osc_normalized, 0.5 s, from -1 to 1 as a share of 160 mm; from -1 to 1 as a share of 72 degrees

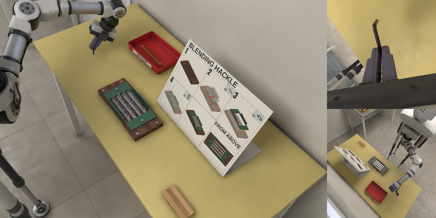R 693 289 68, -54 23 -81, 75 -32 -58, 4. Base. Camera 298 -818 1008, 37 51 -78, 81 -58 0

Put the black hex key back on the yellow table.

[0.018, 0.002, -0.189, -0.024, -0.068, 0.001, 1.00, 0.000, -0.001, -0.001]
